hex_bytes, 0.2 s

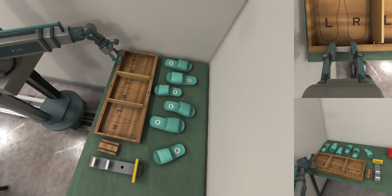R -182 749 629, 53 84 -11, -20 0 -98, 39. Base. Camera 810, 0 91 42, 100 0 0

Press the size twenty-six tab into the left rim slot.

7F07FF831800800800B23800800800
